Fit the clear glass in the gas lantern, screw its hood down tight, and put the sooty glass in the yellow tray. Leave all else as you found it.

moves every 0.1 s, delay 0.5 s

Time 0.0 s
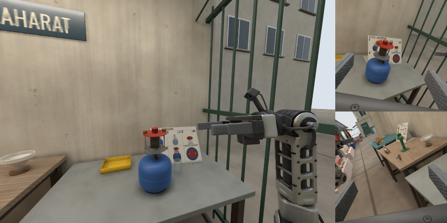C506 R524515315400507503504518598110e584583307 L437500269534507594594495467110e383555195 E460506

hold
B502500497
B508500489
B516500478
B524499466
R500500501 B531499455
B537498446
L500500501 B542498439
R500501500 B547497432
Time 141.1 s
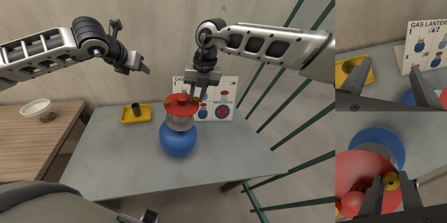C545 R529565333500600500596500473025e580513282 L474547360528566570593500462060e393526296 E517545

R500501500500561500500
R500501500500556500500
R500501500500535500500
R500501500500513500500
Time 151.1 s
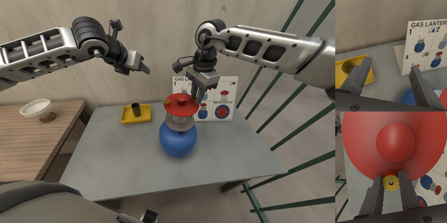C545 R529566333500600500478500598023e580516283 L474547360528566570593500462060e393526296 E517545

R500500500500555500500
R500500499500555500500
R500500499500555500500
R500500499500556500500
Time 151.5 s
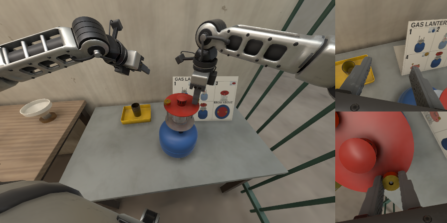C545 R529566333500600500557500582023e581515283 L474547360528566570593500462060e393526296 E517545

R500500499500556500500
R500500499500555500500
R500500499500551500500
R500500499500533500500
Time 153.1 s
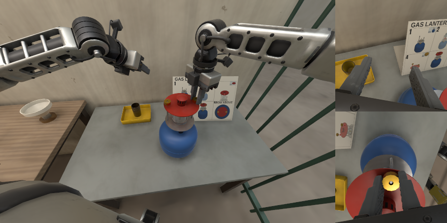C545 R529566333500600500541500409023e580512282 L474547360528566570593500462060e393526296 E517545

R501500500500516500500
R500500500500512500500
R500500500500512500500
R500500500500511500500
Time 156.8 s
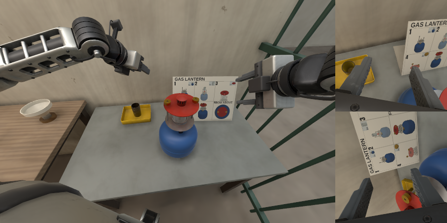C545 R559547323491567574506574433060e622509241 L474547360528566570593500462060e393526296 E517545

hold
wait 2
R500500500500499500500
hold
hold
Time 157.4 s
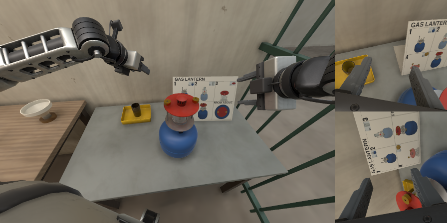C545 R560547323492566574507575434060e622509239 L474547360528566570593500462060e393526296 E517545

hold
hold
hold
hold
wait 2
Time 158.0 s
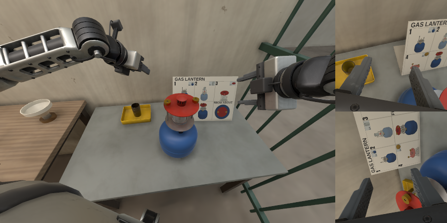C545 R560547323491566574508575434060e623509239 L474547360528566570593500462060e393526296 E517545

hold
hold
hold
hold
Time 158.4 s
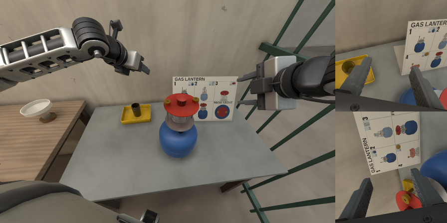C545 R560547323491566574508575434060e623509239 L474547360528566570593500462060e393526296 E517545

done
